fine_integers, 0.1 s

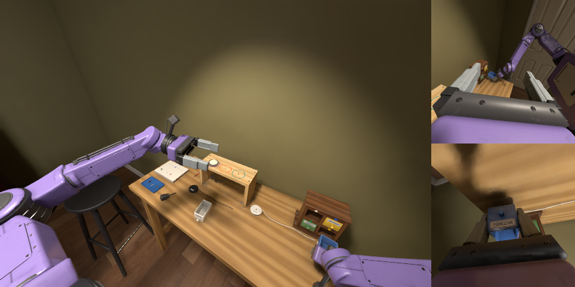R 550 -207 874, 55 -12 -83, 22 98 0, 59. L 457 226 1267, 17 -98 -12, -98 -17 0, 94. Base. Camera 131 41 1521, 78 40 -49, 45 -89 0
55013,-20650,87363,2812,25289,-845,5857,45653,22596,126714,14320,-11983,12708,9400,0,0,0

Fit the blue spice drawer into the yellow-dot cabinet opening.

57057,-20927,86631,2865,24988,-890,4857,45650,22673,126703,14311,-11983,12710,9400,4,0,-4
